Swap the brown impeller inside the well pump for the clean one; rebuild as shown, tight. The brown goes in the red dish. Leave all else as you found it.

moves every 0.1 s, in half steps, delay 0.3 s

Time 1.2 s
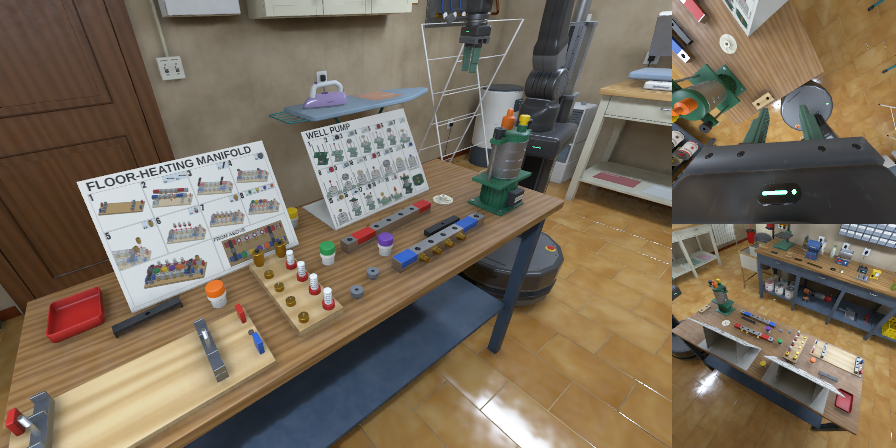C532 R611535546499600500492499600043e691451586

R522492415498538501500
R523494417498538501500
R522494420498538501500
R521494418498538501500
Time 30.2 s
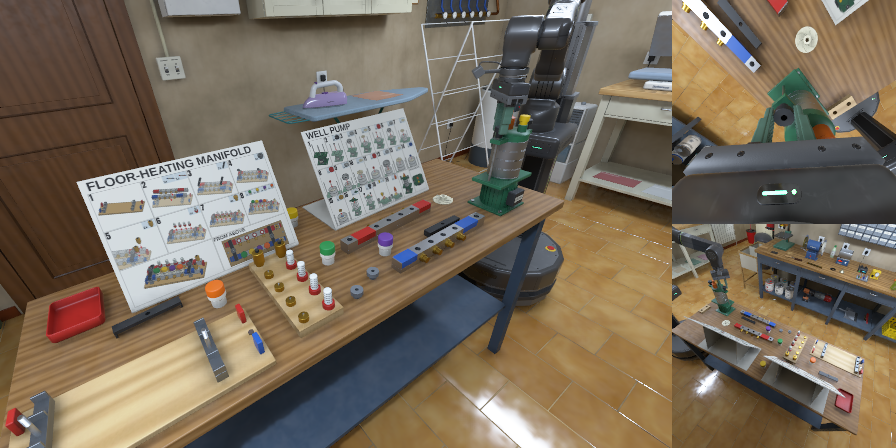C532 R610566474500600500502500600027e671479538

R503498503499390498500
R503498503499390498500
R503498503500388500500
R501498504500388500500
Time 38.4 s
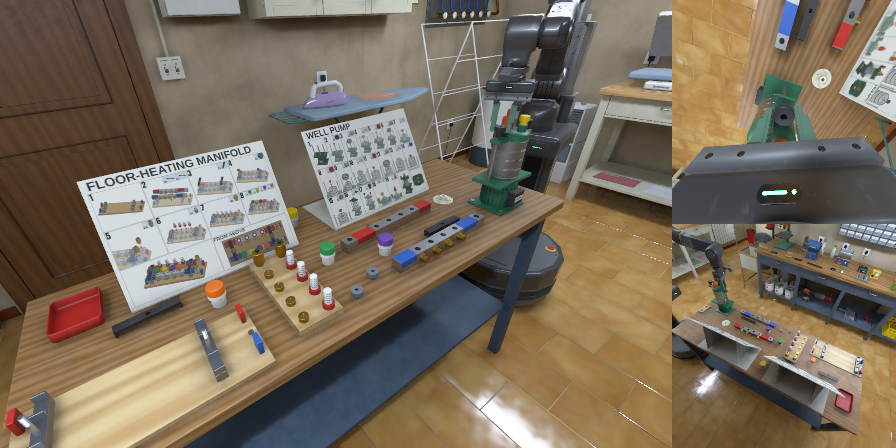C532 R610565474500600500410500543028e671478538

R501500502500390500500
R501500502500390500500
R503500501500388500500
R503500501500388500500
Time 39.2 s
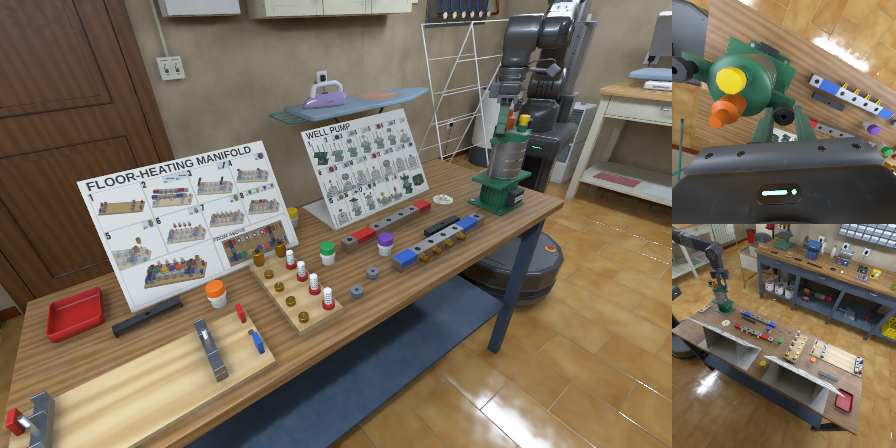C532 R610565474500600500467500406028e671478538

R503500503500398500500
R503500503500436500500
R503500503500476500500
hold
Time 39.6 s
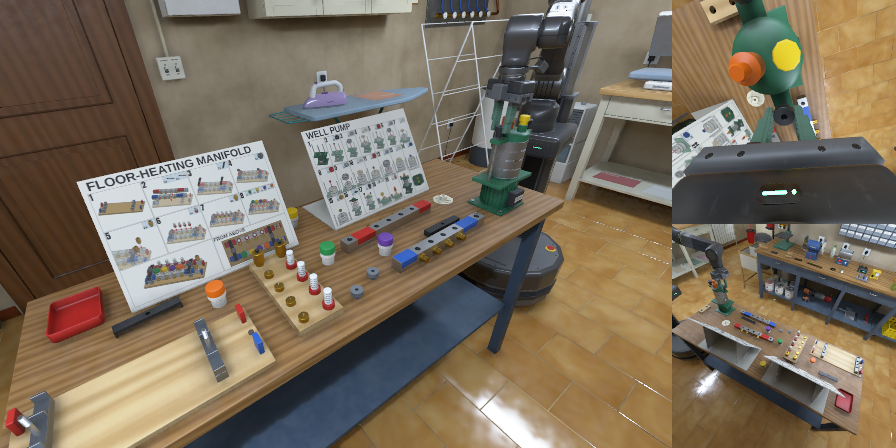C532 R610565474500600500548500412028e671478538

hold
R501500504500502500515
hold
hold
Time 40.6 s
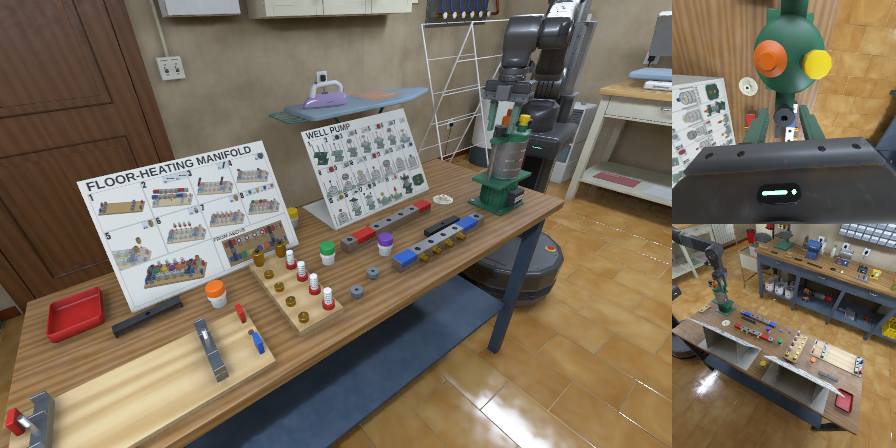C532 R610565474500600500570500429043e671478538

R501498502500604500500
R501498502500608500500
R501498502501608502500
R501498502501608502500
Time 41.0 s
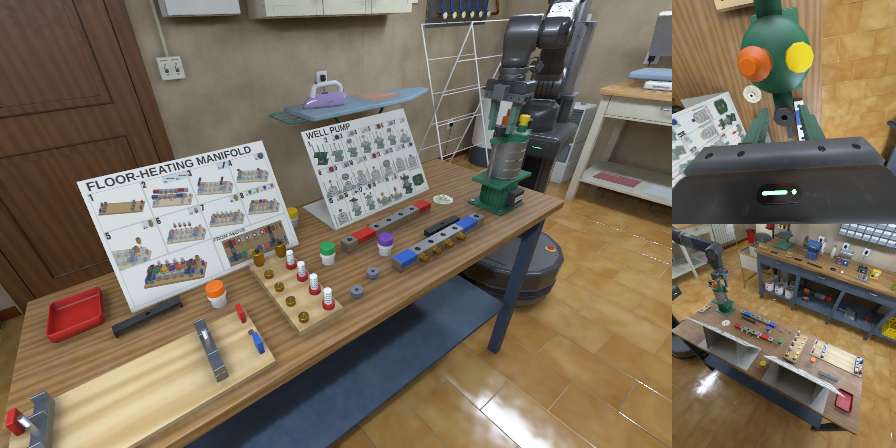C532 R610565474500600500552500414043e671478538

R503498501500608500500
R501498502500610500500
R501498502500610500500
R501500504500608500500
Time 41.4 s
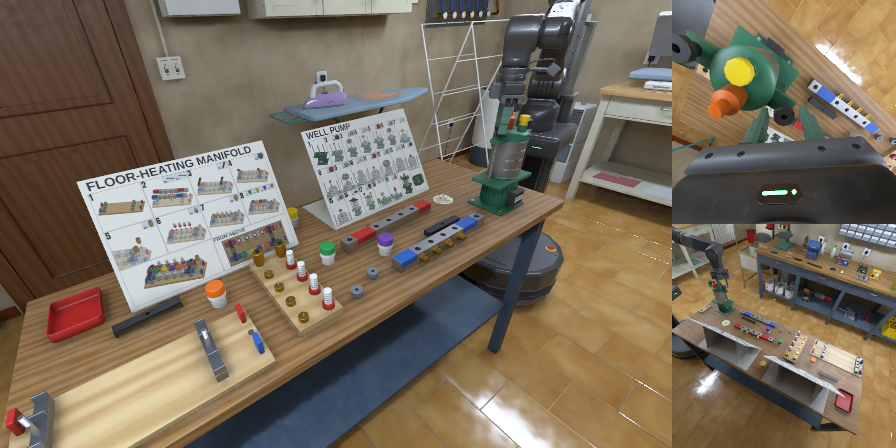C532 R610565474500600500474500403043e671478538

R501500504500608500500
R501498502500608500500
R501498502500608500500
R501498502500608500500
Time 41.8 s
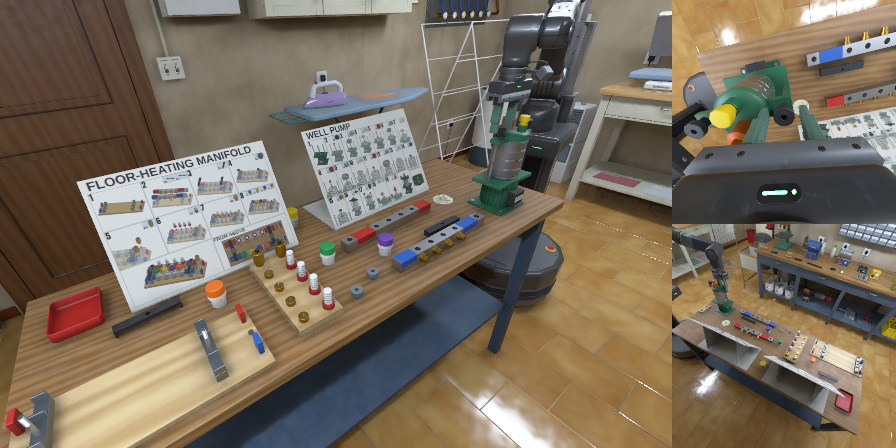C532 R610565474500600500411500454043e671478538

R501498502500610500500
R501498502500610500500
R501498502500608500500
R501498502498608501500
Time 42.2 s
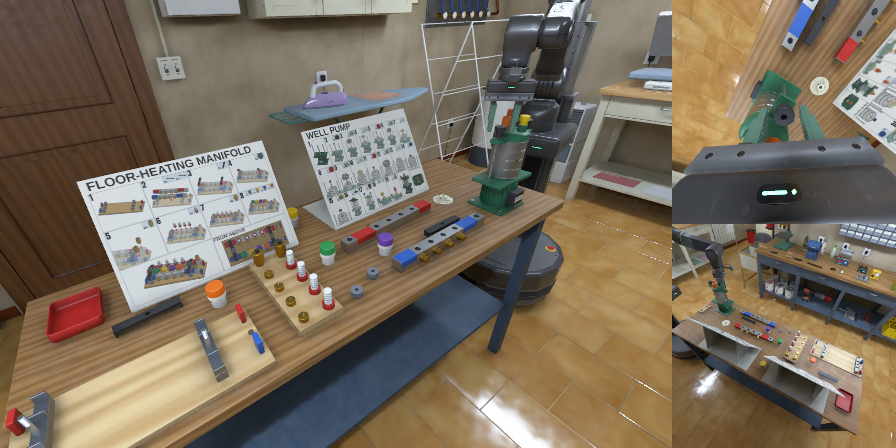C532 R610565474500600500409500542043e671478538

R501500504498608501500
R503498503500608500500
R501498502500608500500
R500498500500608500500
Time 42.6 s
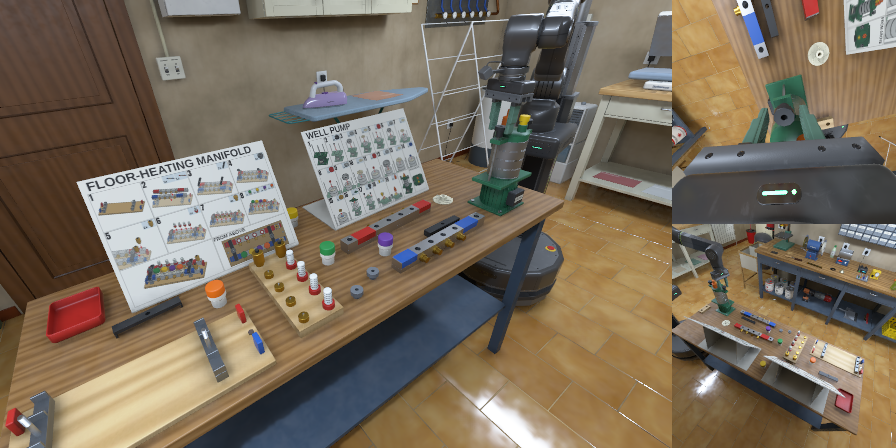C532 R610565474500600500460500591043e671478538

R501498502500608500500
R501498502500608500500
R501498502500610500500
R501498502500602500500
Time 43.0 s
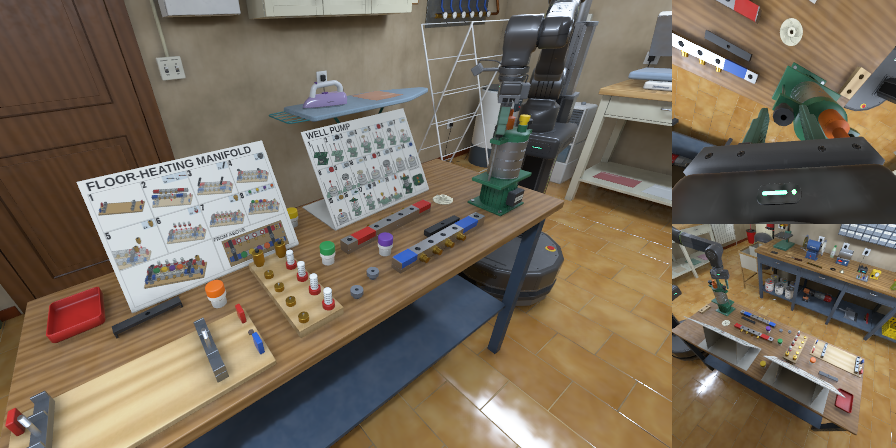C532 R610565474500600500539500592043e671478538

R501500504500564500500
hold
R501498502
R501498502498500501460
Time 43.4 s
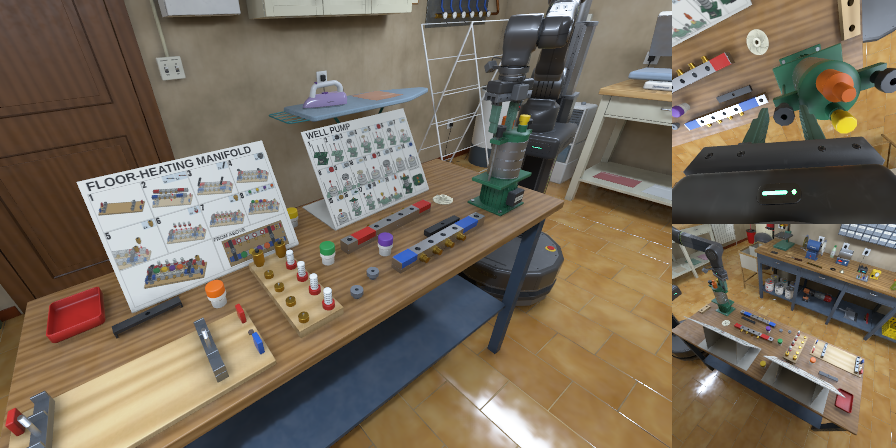C532 R610565474500600500596500527043e671478538

R501498502498500501460
R501498502500500500460
hold
R503498501500500500471
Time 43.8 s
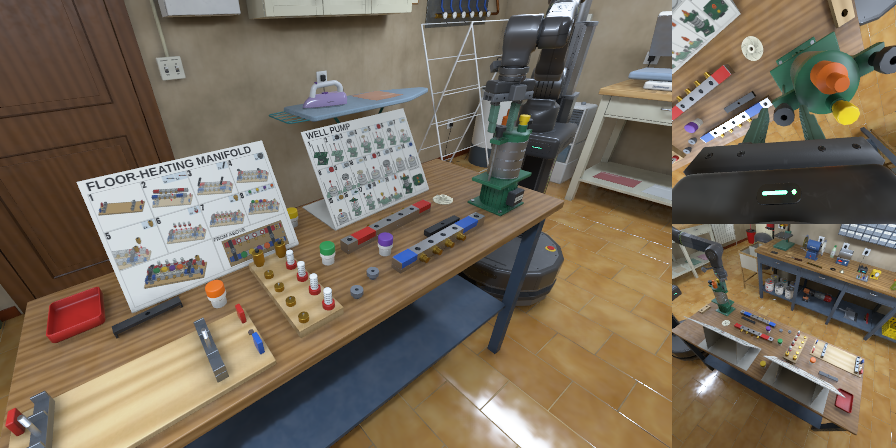C532 R610565474500600500599500517043e671478538

hold
R503498501500492500500
R503498501500454500500
R501498502500414500500
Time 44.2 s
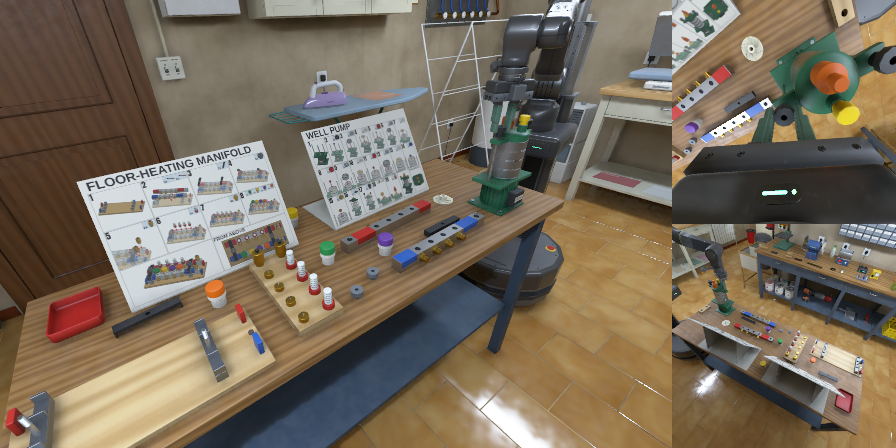C532 R610565474500600500599500517027e671478538

R501498502500398500500
R503498501500394500500
R503496501500392500500
R503496501500392500500
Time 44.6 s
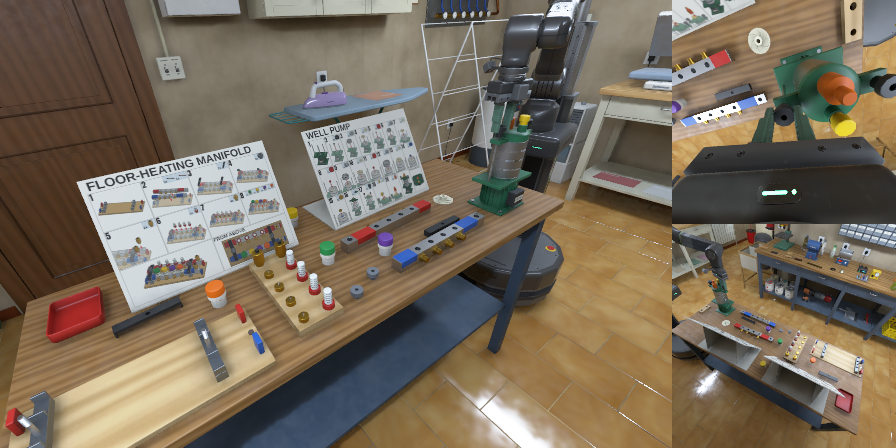C532 R610565474500600500588500548027e671478538

R503496501500394500500
R503496501500394500500
R503496503500394500500
R503496503500392500500
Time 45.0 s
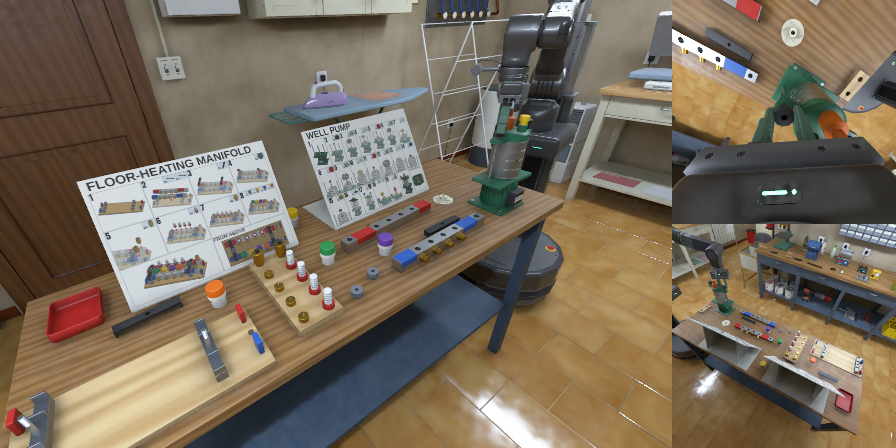C532 R610565474500600500536500593027e671478538

R503496503500392500500
R503496503499394498500
R503494503499394498500
R503494503500392500500
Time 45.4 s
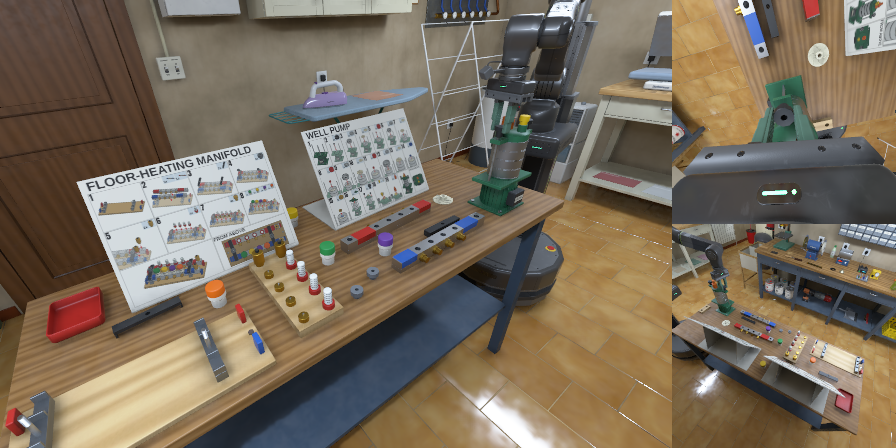C532 R610565474500600500458500591027e671478538

R503494503500392500500
R501494504499394498500
R501494504500394500500
R501492504500400500500
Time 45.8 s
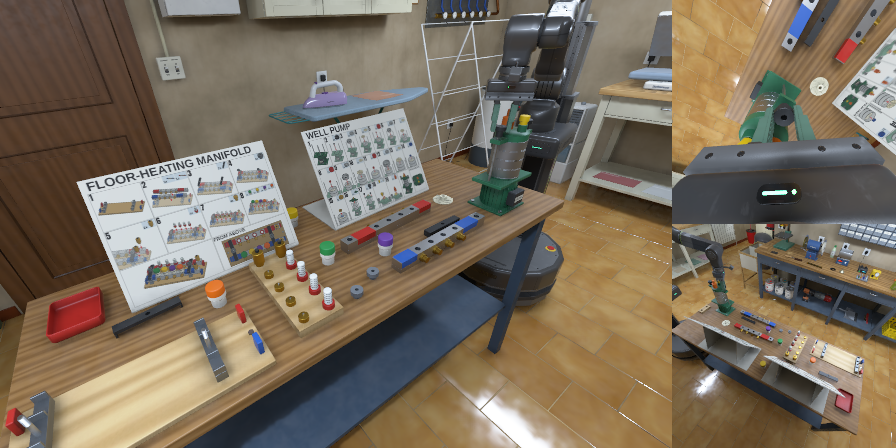C532 R610565474500600500403500523027e671478538

R501492502500438500500
R501494502500478500500
hold
hold
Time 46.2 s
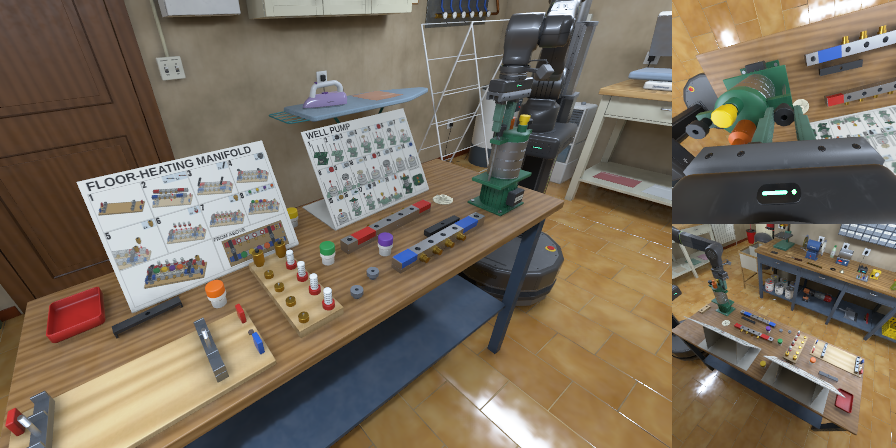C532 R611564474500600500415500447027e671478539

hold
R501474502
R499450504500502500500
R496442512500516500500
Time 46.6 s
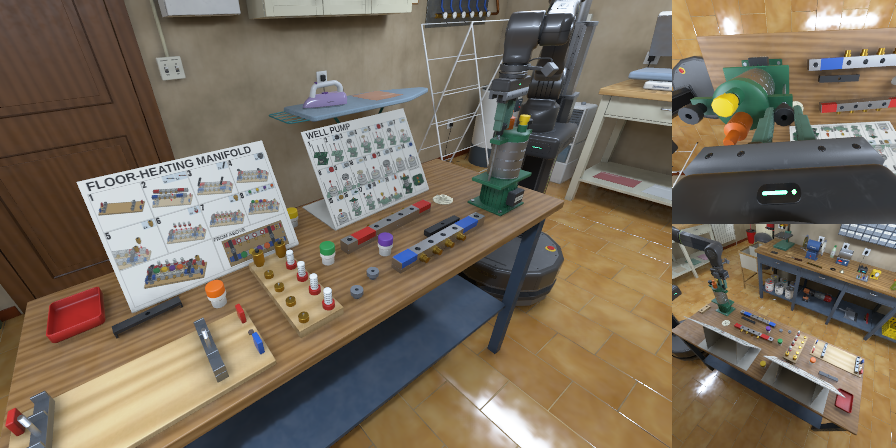C532 R611564474500600500421500439027e671478539

R490456520499530498500
R484486531499536498500
R478516540500536500500
R479538542500536500500
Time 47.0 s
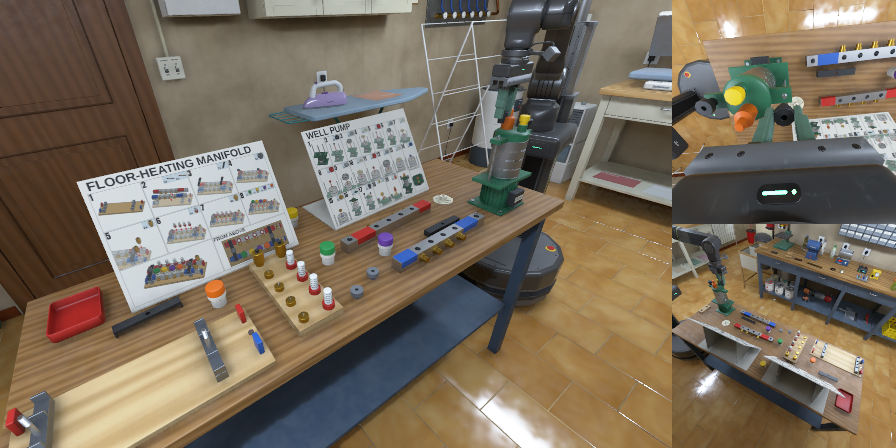C532 R610554475500600500416500446027e672476541

R482546538500536500500
R482548538501536502500
R483548536501536502500
R483548536500536500500
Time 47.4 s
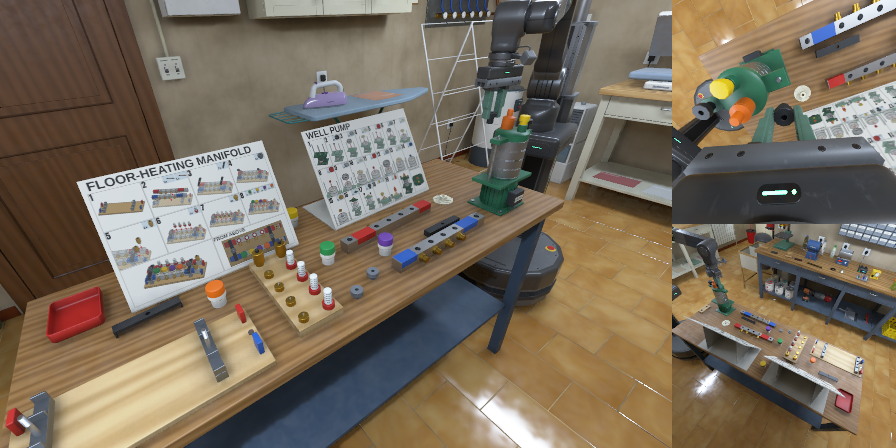C532 R605559483501600500404501471027e670474544

R481550537500536500500
R481550537500536500500
R481548537500536500500
R483548536500536500500
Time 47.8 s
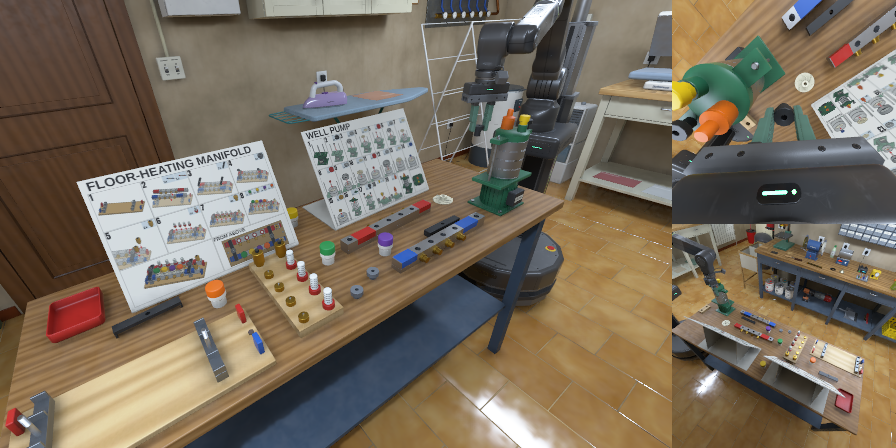C532 R601570491500600500400500498027e667475546

R484548538500536500500
R483548536500536500500
R481548537500536500500
R481548537501536502500
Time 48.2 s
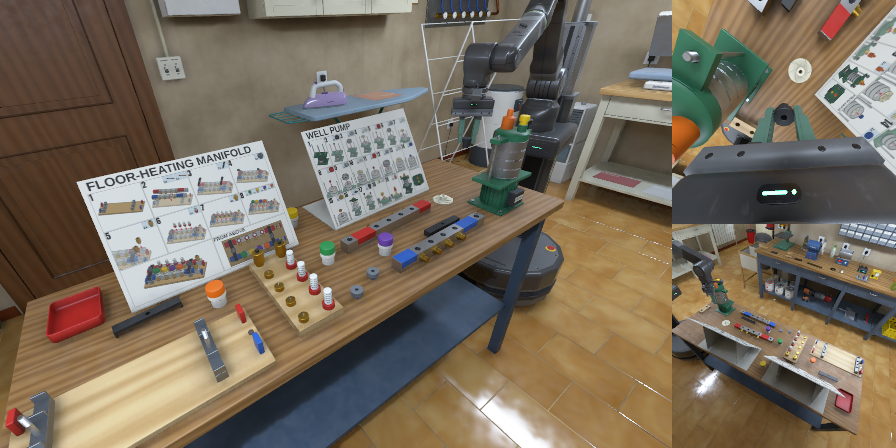C532 R597581498501600500403501525027e663477546

R483548536501536502500
R485550535500536500500
R484550533498536501500
R485554529500536500500
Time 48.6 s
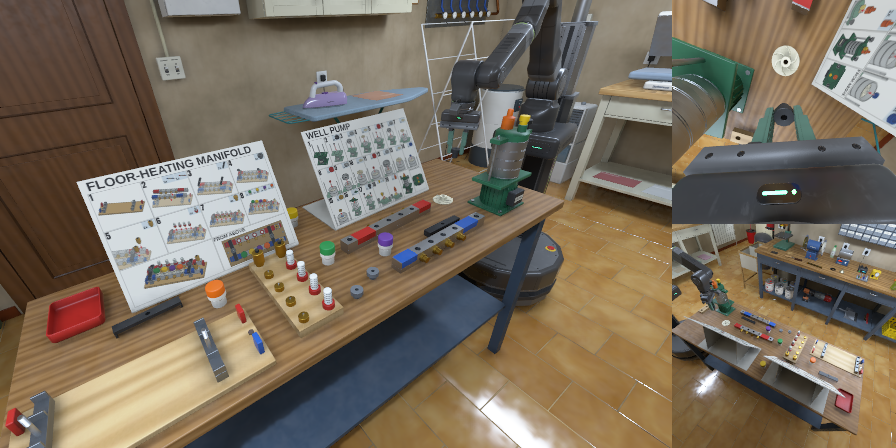C532 R593592506500600500414500551027e658480547

R488556526500536500500
R490558520501536502500
R493558517501536502500
R496560512500536500500
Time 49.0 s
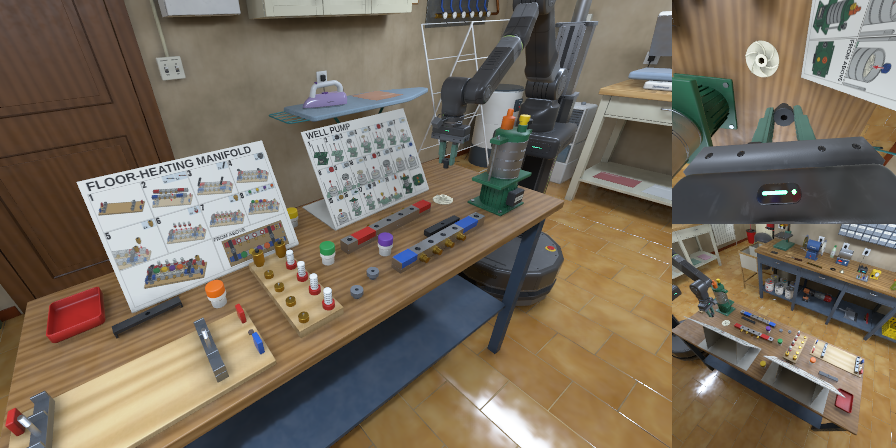C532 R590602512501600500428500570027e652484547

R497560510498532501500
R499550504498520501500
R503538501
R503520501
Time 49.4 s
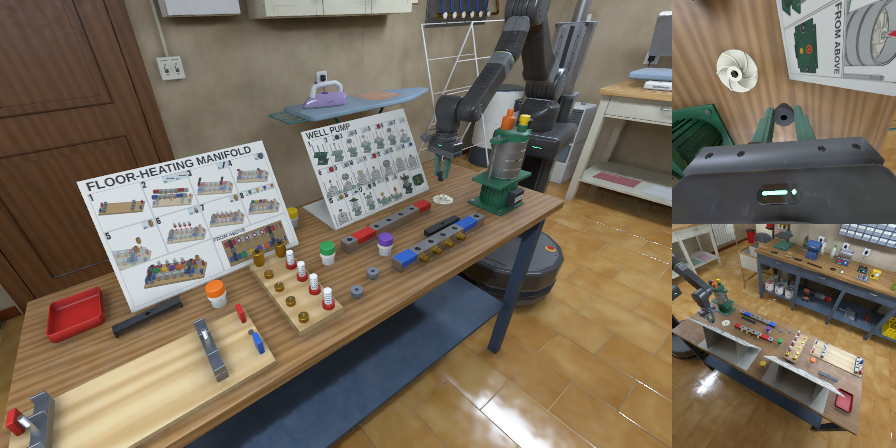C532 R588617516500600500453500588027e646491545

hold
hold
R501502502500500500516
hold
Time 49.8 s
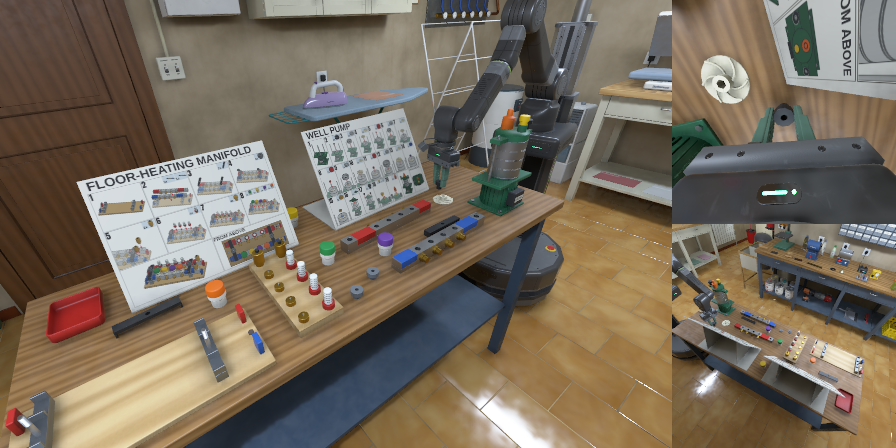C532 R588624516500600500458500591027e643496543

hold
hold
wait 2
R503482501
R502456499
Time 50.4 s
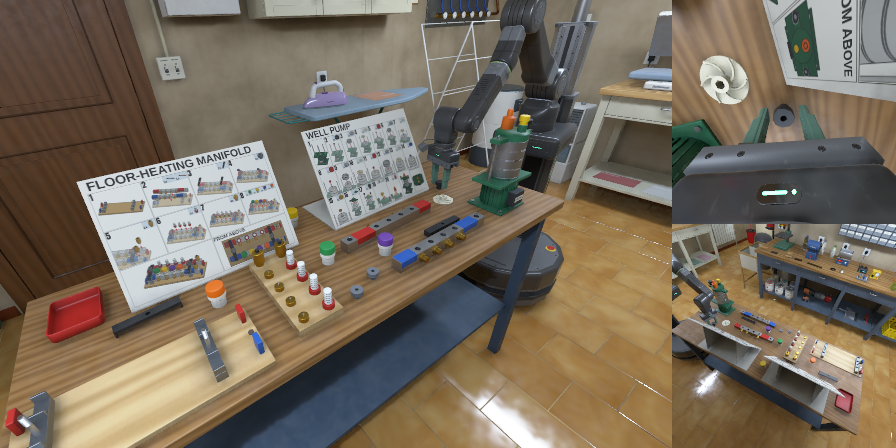C532 R587625516500600500458500591043e643496543

R508430497500506500500
R519412493500516500500
R530402489500522500500
R537398484500524500500
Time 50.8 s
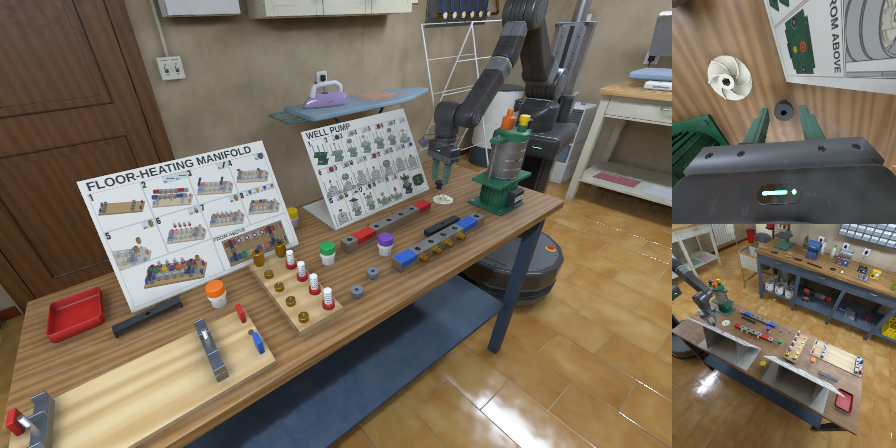C532 R588618516500600499459500591043e645494544

R541398485502524499500
R541398485502524499500
R541398483500524500500
R539398484499524498500
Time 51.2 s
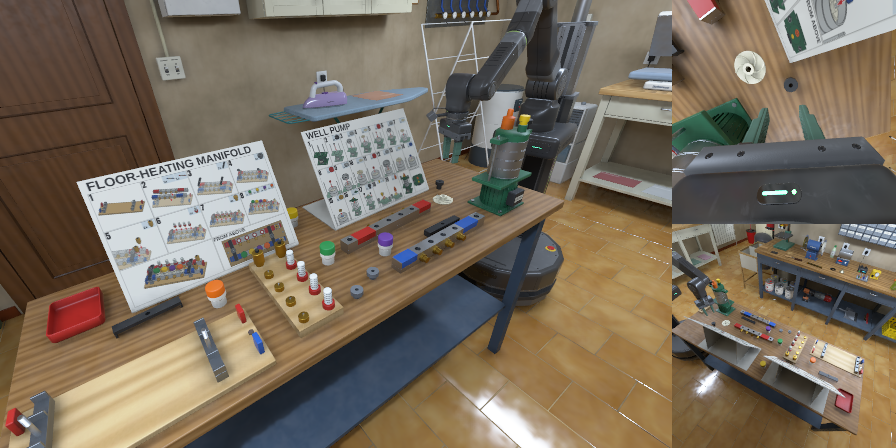C532 R593600514500600499472501596043e655481549

R541398483499524498500
R543400482500524500500
R550404480500524500500
R559412476500524500500
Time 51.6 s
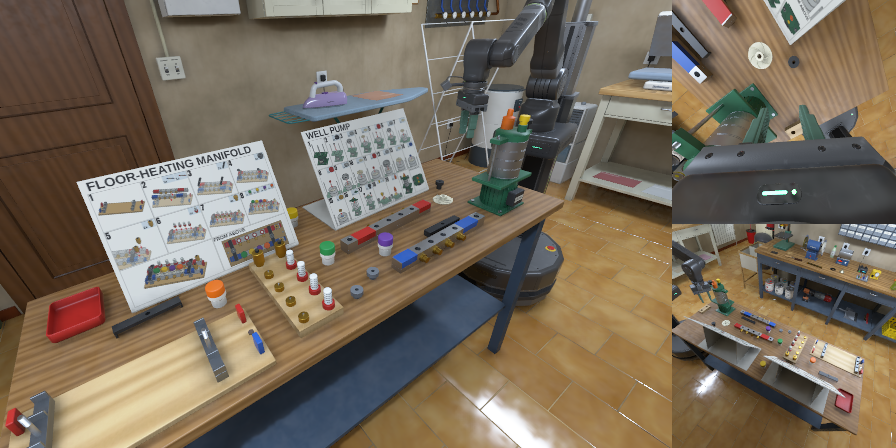C532 R603575509500600500492500600043e667470554

R571424472500524500500
R583442466499524498500
R591462463499524498500
R593482462500524500500
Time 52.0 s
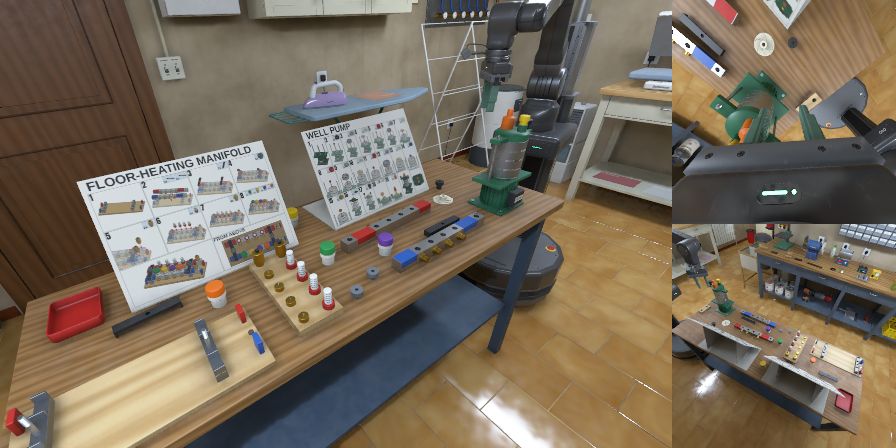C532 R614555504499600500511500599043e678462560

R580508469500524500500
R556538480499524498500
R530556489499518498500
R511562496
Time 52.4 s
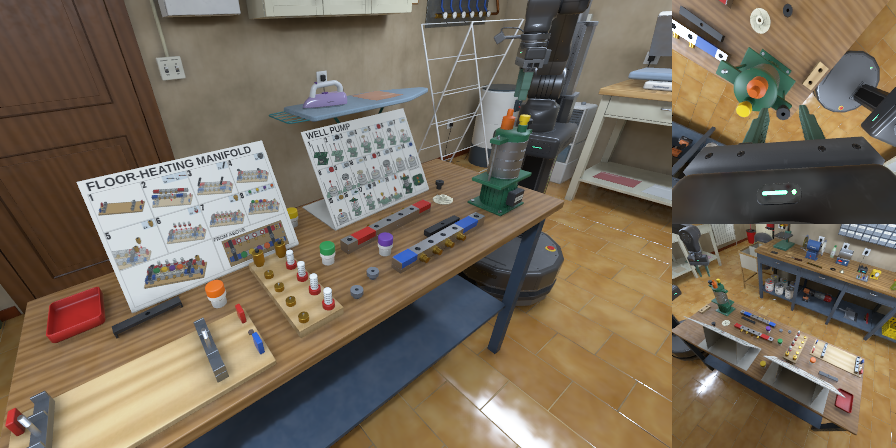C532 R633549496499600500529500596043e689458563

R503556501
R501544504
R501528504
R501514502
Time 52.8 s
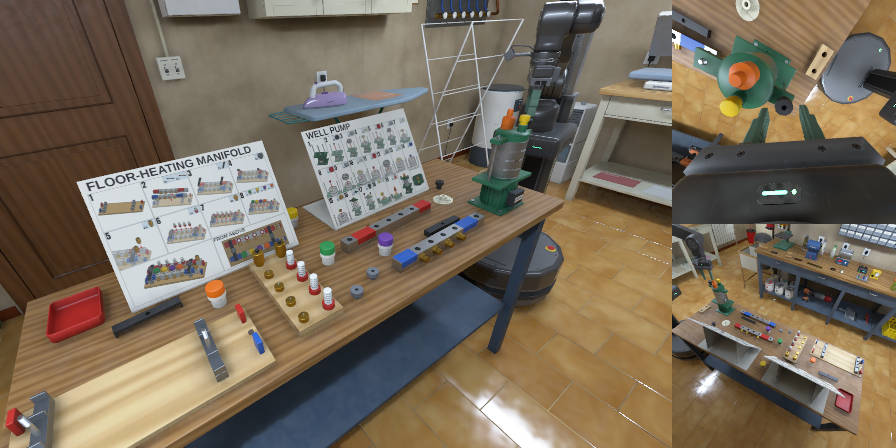C532 R639559494500600500539500592043e690459559

R501504502
hold
hold
R499498503500500500460
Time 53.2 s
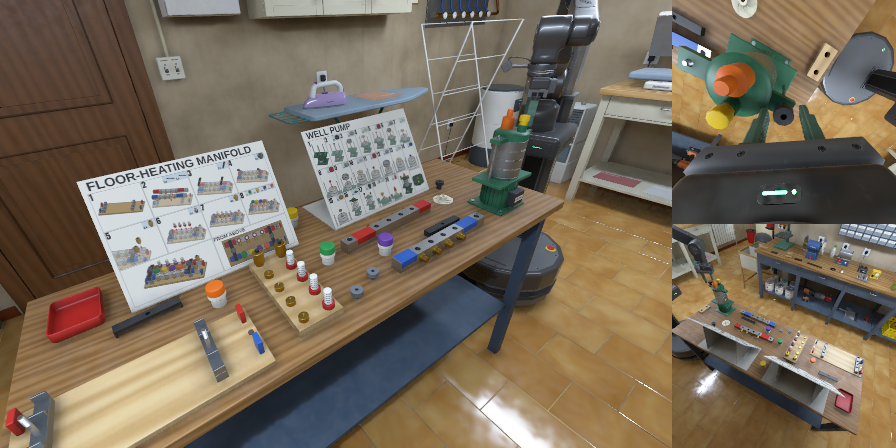C532 R639566494500600500538500592043e689461556

R499498503500500500460
R501498502500500500460
hold
R503498501500500500460
hold
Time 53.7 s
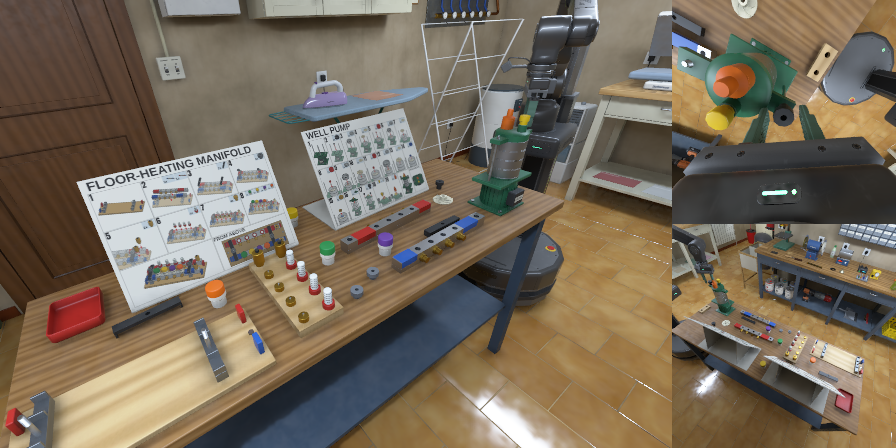C532 R639566494500600500538500592043e689461556

hold
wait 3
R501498504500456500500
R501498504500412500500
R501498504500394500500
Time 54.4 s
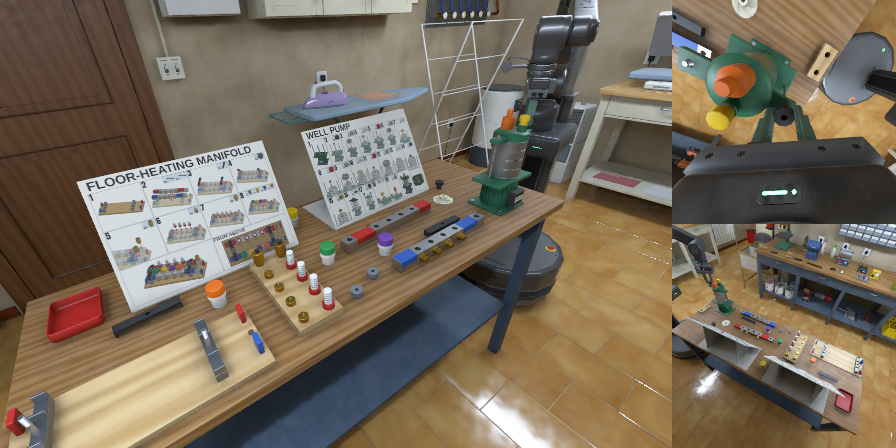C532 R639566494500600500539500592028e689461556

R501498504500392500500
R501498504500392500500
R501498504500392500500
R501498504500392500500
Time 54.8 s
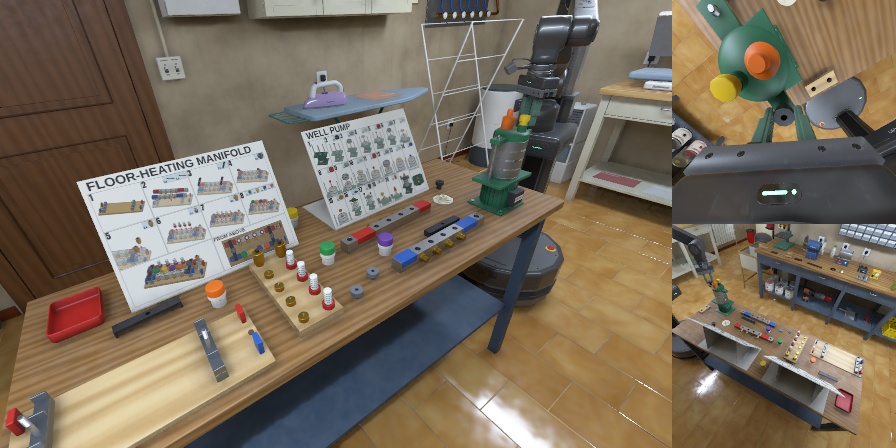C532 R639566494500600500478500598028e689461556

R501498504500392500500
R501498504500392500500
R501498504500392500500
R501498504500392500500
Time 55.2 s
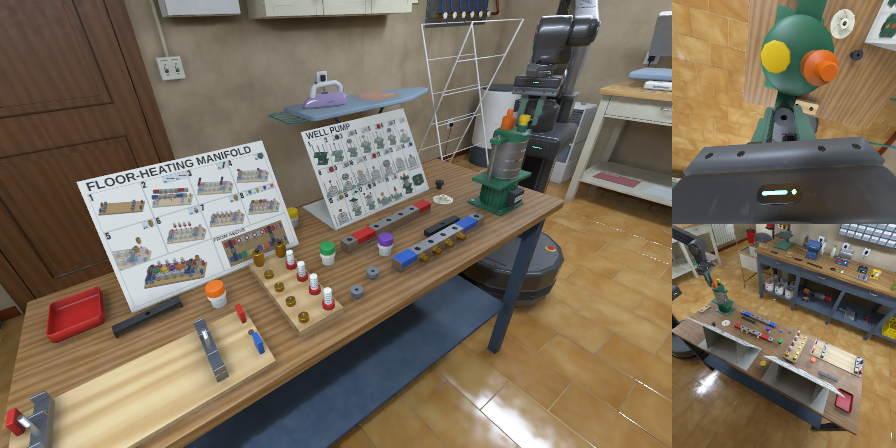C532 R639566493500600500414500552028e689461556

R501498504500392500500
R501498504500392500500
R499498504500392500500
R499498504500392500500
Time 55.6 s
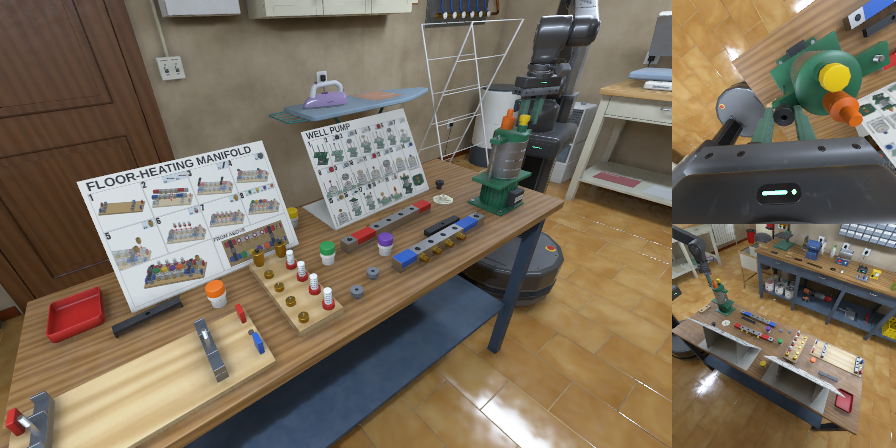C532 R639566493500600500403500474028e689461556

R499498504500392500500
R499498504500392500500
R499498504500392500500
R499498504500392500500
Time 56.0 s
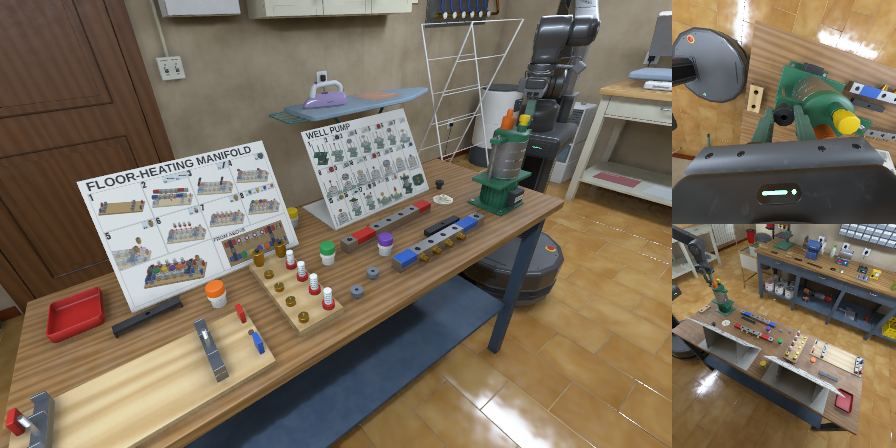C532 R639566493500600500452500412028e689461556

R499498504500392500500
R499498504500392500500
R499498503500400500500
R499498503500438500500
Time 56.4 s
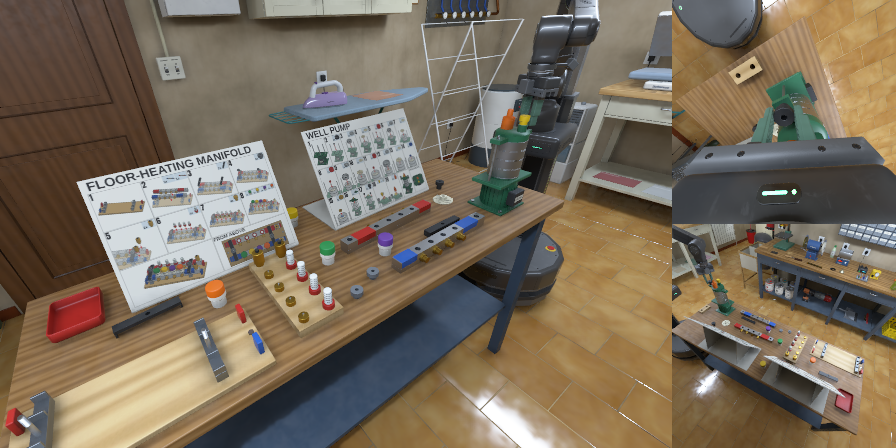C532 R639566494500600500520500402028e689461556

R501498502500478500500
R501498502500496500500
hold
R499498503500500500515
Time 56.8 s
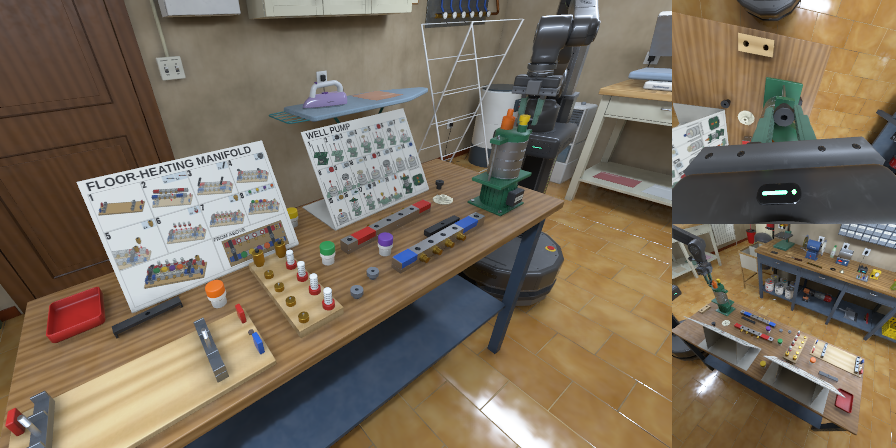C532 R639566494500600500576500435028e689461556

hold
hold
hold
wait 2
R503500503500508500500
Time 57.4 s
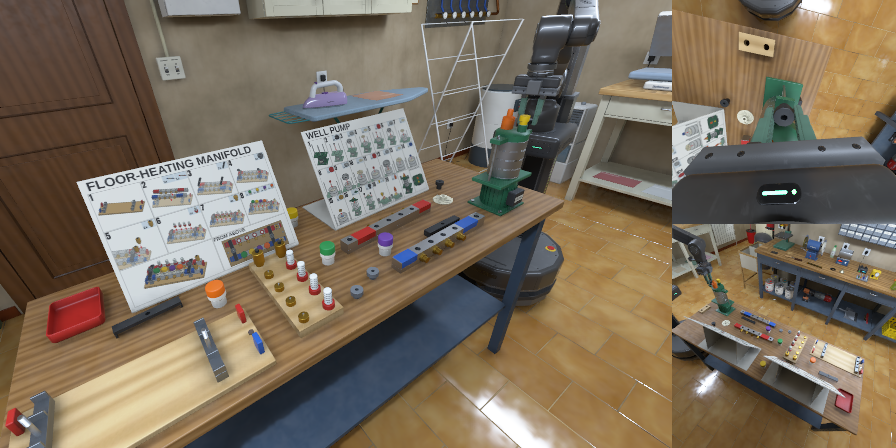C532 R639566494500600500577500437034e689461556

R503500503500546500500
R501498502500588500500
R501498502500606500500
R501498502500610500500
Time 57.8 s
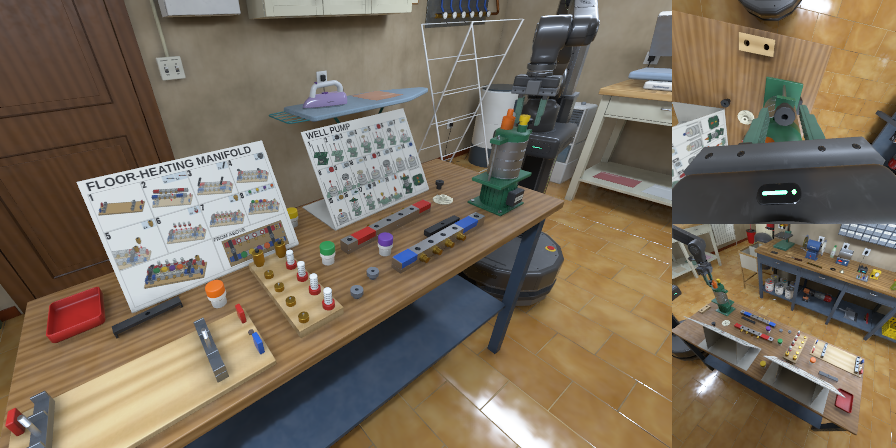C532 R639566494500600500576500435043e689461556

R501498502500610500500
R501498502500610500500
R501498504500610500500
R501498504500612500500
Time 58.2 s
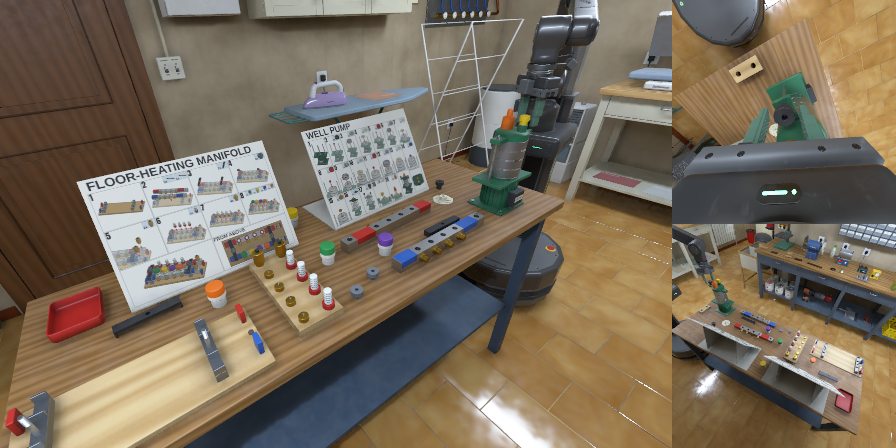C532 R639566494500600500513500401043e689461556

R501498502500612500500
R501498502500610500500
R501500502500610500500
R503498501500610500500
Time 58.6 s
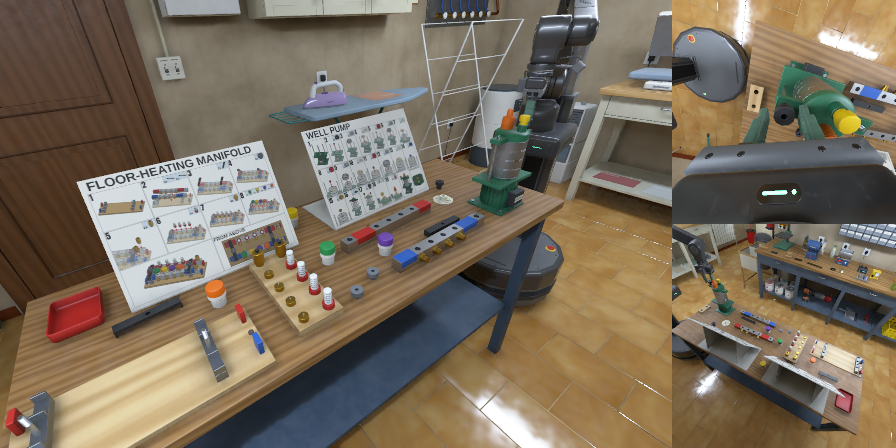C532 R639566494500600500435500424043e689461556

R503498501500610500500
R501498504500610500500
R501498504500612500500
R501498502500612500500
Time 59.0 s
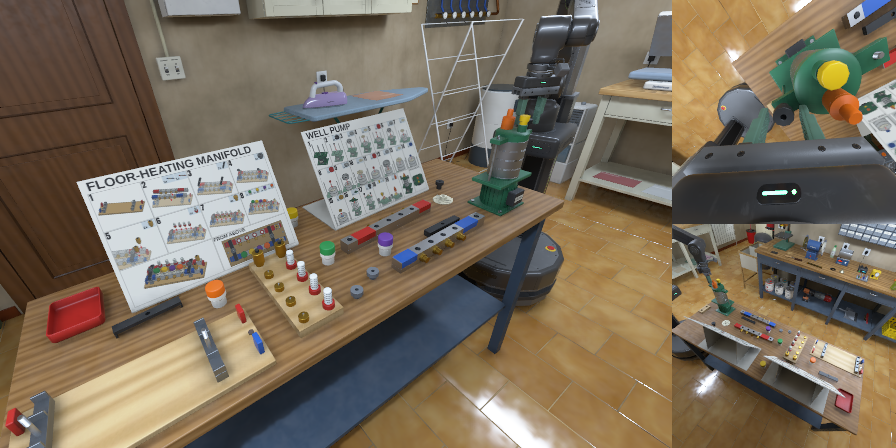C532 R639566494500600500400500497043e689461556

R501498502500610500500
R501500502500610500500
R501498502500610500500
R501498502500610500500
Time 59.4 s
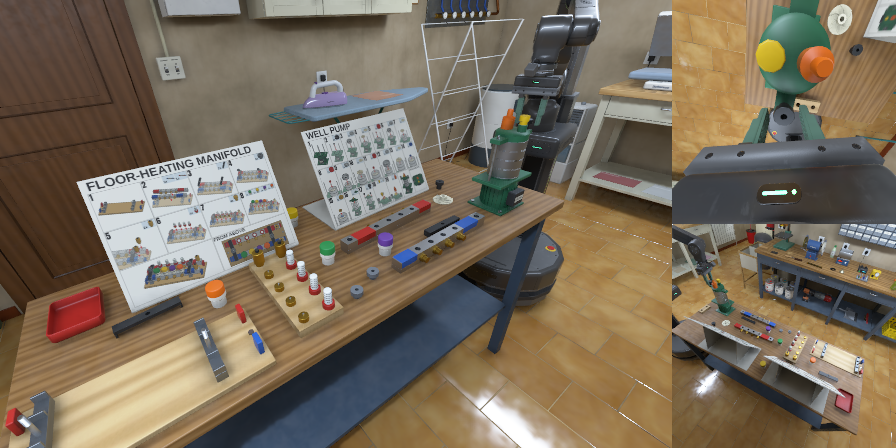C532 R639566494500600500424500564043e689461556

R501498502498610501500
R501500504498612501500
R501498504500612500500
R501498502500610500500
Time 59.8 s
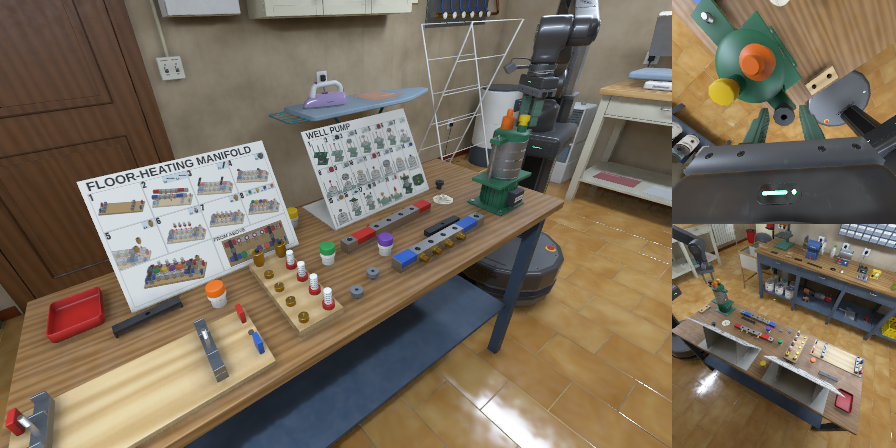C532 R639566494500600500496500600043e689461556

R501498502500610500500
R501498502498610501500
R501498502498610501500
R501498504500604500500
